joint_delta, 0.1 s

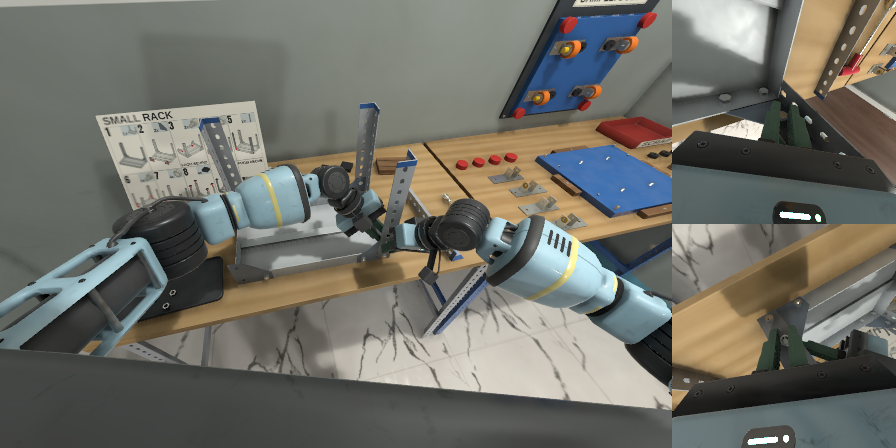R joints 69 39 -66 105 60 -61 48, 510 -95 77, 32 46 -83, -26 88 39, 12. L joints 86 10 -83 63 102 -55 -127, 545 -80 79, -5 -66 -75, 24 -74 63, 12. Torso joints 477. Base. Head 5 49. Camera 142 7 575, 66 5 -75, 8 -100 0

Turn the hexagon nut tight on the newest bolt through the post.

R442526555454673609384488 L501501500500501498499488 B500500500
